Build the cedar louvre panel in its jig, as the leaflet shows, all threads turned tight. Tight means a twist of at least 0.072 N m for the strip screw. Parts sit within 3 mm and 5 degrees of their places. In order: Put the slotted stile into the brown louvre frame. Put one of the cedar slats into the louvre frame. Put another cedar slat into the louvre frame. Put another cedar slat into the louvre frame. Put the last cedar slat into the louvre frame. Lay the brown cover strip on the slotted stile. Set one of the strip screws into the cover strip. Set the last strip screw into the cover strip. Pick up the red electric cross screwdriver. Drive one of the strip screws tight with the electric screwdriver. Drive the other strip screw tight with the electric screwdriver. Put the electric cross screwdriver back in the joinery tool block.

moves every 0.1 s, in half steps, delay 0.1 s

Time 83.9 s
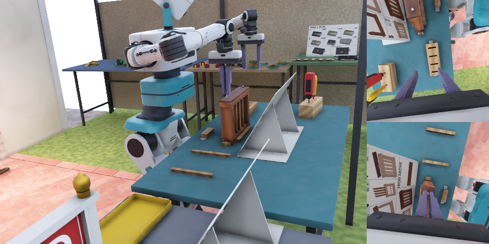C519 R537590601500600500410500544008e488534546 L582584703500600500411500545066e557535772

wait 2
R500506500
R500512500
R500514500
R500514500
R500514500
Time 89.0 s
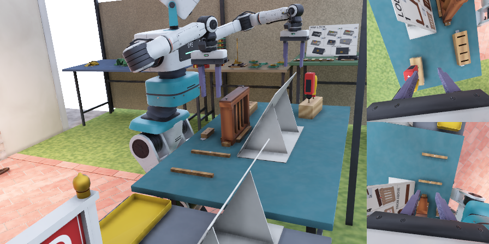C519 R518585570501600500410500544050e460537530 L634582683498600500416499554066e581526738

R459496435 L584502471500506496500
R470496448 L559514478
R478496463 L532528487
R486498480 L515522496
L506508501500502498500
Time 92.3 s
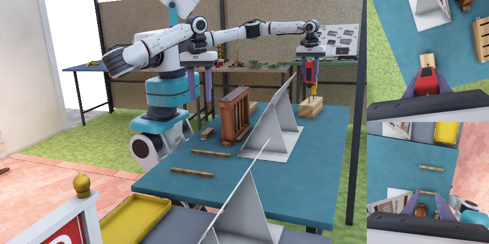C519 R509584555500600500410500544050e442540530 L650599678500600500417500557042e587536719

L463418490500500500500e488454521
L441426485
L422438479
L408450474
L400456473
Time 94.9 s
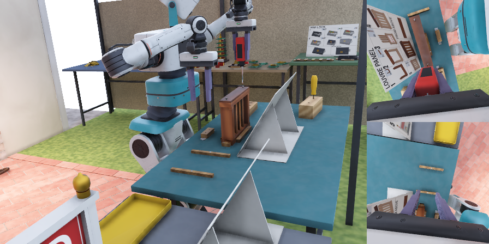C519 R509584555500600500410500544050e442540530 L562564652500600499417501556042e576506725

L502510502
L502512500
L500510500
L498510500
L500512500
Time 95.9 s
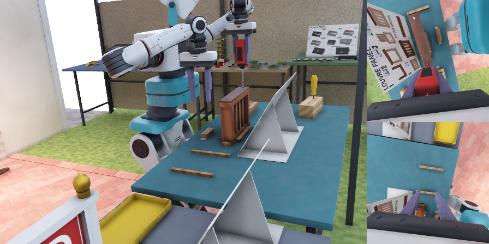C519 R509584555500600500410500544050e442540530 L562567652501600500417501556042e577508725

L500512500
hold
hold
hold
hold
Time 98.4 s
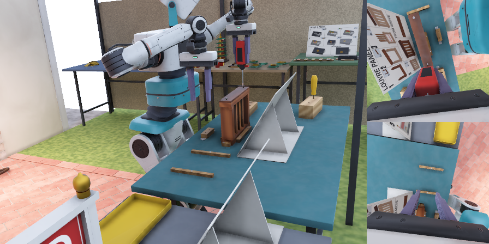C519 R509584555500600500410500544050e442540530 L562568652501600500417501556042e577508725

hold
hold
hold
hold
hold
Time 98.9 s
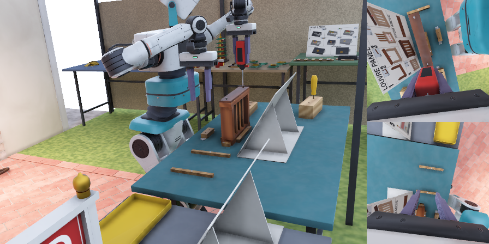C519 R509584555500600500410500544050e442540530 L562568652501600500417501556042e577508726

hold
hold
hold
hold
L498508498
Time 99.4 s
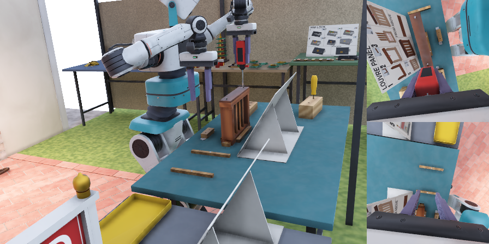C519 R509584555500600500410500544050e442540530 L562568652500600499416500554042e577508726

L498506498500504500500
L498502498500500500500
L500500500500496500500
L500498500500494500500
L500496500
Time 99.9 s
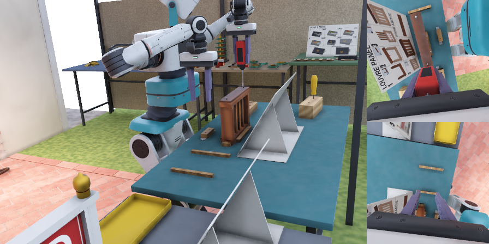C519 R509584555500600500410500544050e442540530 L562568652500600500415500553042e577508725

L500492500500498502500
L500488500
L500488500
hold
L498496500
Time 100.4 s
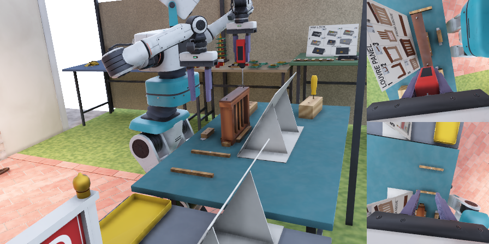C519 R509584555500600500410500544050e442540530 L562566652499600500414500551042e577508726

hold
hold
L499478494
L494460485
L478464459500502498500e487470456
L463476431e484466428
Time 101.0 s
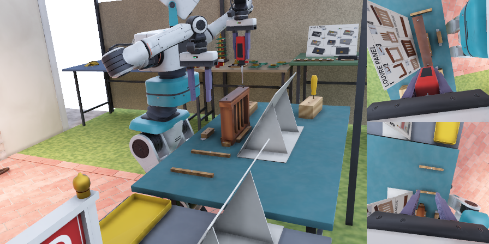C519 R509584555500600500410500544050e442540530 L562561651499600500414500552042e576506724

L455488414500502500500e484472412
L454494408500504500500e482480407
R500500500 L454498408498504500500e476486407
L452498408498504500500e472490410
L452496408e466492410
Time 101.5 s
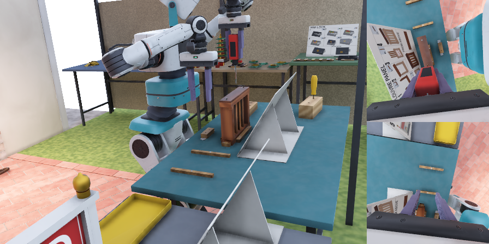C519 R509584555500600500410500544050e442540530 L551558631500600501416500554042e571499699

L454496410498502502500e461498413
L457504415498504502500e461504421
L462512425498504500500
L475524453
L490530481
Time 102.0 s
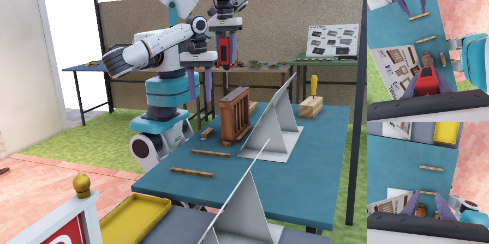C519 R509584555500600500410500544050e442540530 L538559604500600501417499557042e560499675

L500518496
L502504500
hold
hold
hold
L502506500
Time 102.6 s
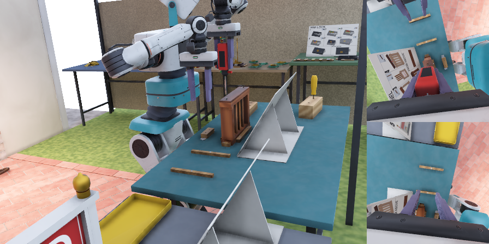C519 R509584555500600500410500544050e442540530 L537564602500600500418500557042e560500673

L502512500
L502512500
L500508500
L500510502
L500512500
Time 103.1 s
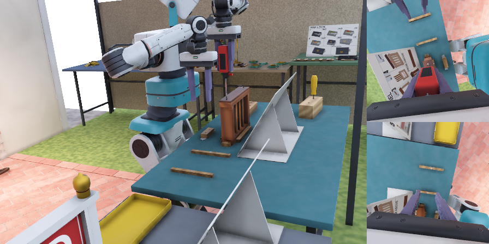C519 R509584555500600500410500544050e442540530 L537566602500600500418500557042e561501673

hold
hold
L500514500
hold
hold
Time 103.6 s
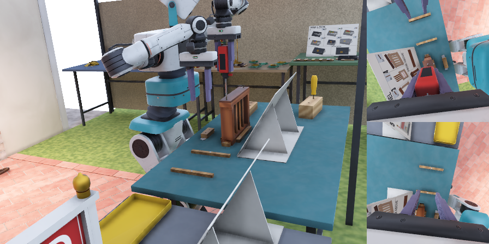C519 R509584555500600500410500544050e442540530 L537567602500600500417500556042e561502673

hold
hold
hold
hold
L500514500
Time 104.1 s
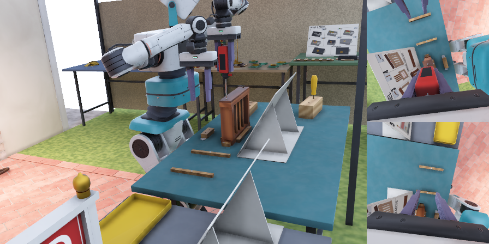C519 R509584555500600500410500544050e442540530 L537567602500600500417500556042e561502673

hold
hold
hold
hold
hold
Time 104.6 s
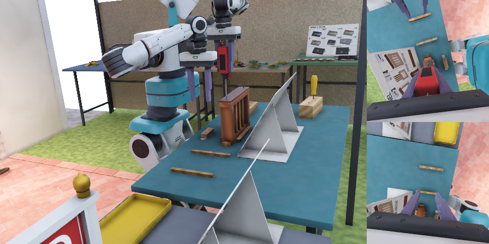C519 R509584555500600500410500544050e442540530 L537567602500600500417500556042e561502673

hold
L500514500
hold
hold
hold
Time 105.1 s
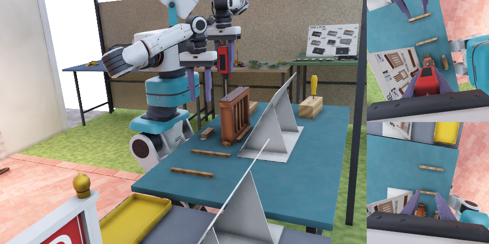C519 R509584555500600500410500544050e442540530 L537567602500600500417500556042e562502673

hold
hold
hold
hold
hold
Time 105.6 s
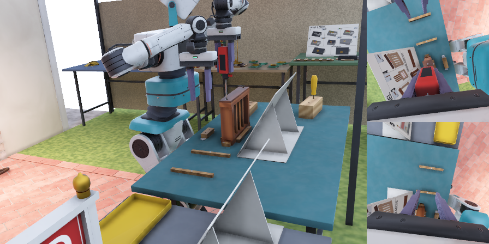C519 R509584555500600500410500544050e442540530 L537567602500600500417500556042e562502673

hold
hold
hold
hold
hold
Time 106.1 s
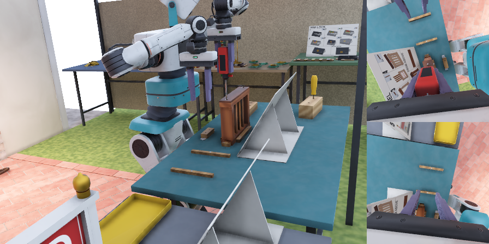C519 R509584555500600500410500544050e442540530 L537568602500600500417500556042e562502673

hold
hold
hold
hold
hold
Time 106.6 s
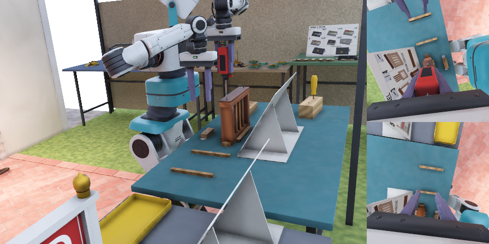C519 R509584555500600500410500544050e442540530 L537568602500600500417500556042e562502673

hold
hold
hold
hold
hold
